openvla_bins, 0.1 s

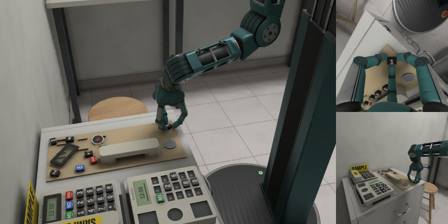R 2 36 1103, 0 81 58, 45 52 -73, 27, tips 0 -22 153, 18 11 153, -19 11 153. Base. Camera 696, 0 -81 -58

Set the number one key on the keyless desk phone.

128 128 128 128 128 128 34 128 130 128 126 127 128 130 127 128 128 128 128
